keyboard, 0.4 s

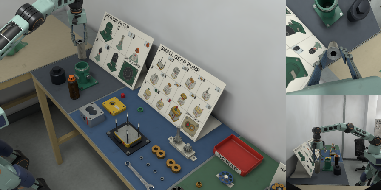R -355 924 1565, -2 100 1, -96 -1 -29, 49. Base. Camera 1080, 0 65 76, 100 0 0

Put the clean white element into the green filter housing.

> d4 r81 s19 x9
